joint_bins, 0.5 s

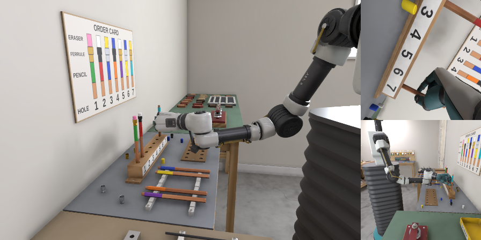R joints 6 22 77 -62 -40 8, 505 -525 981, 13 -97 -21, 99 13 4, 0, tips 15 35 124, 16 57 126, 7 44 67, -10 41 61, -22 40 55. Torso joints 439. Base. Camera 612 414 1254, -20 -95 -26, -98 21 -1

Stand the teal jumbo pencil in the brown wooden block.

129 128 126 126 129 130 32 127 116 129 126 141 128 128 128 130 128 128 130 128 128 130 128 128 128 128
